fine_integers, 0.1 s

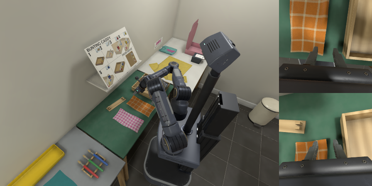R 464 -281 59, 50 -7 -86, -29 -95 -9, 40. L 272 -222 59, 22 2 -97, -28 -95 -9, 40. Base. Camera 167 640 1065, 19 -67 -72, -96 -29 2
46402,-28051,5934,-29853,4766,-8136,4046,27215,-22229,5931,-30331,4556,-3361,4047,0,0,0

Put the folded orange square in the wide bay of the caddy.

46228,-27706,4146,-29872,5176,-8172,4046,27231,-21400,4067,-30273,5043,-3352,4047,-5,-14,0
